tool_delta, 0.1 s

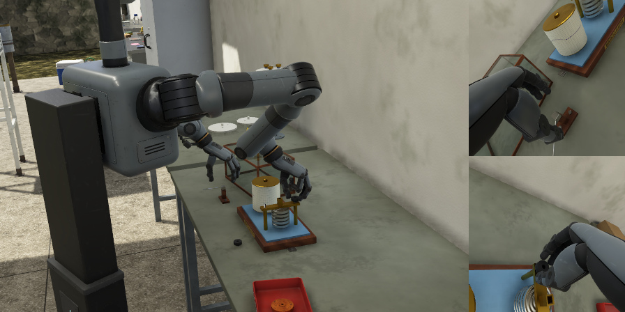R 151 702 1580, 1 100 0, 96 -1 -28, 22, tips 16 26 124, 25 65 125, 6 64 124, -14 43 56. L -84 745 1858, 0 100 0, -99 0 17, 64, tips 17 -6 124, 27 -87 125, 6 -87 124, -16 -87 121. Base. Camera 837, -2 34 94, 100 6 0

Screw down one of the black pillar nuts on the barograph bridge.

R500499495500500456510t500497499i501506500m500506500r500498505 L500500500t500500500i500500500r500499500 B500500500
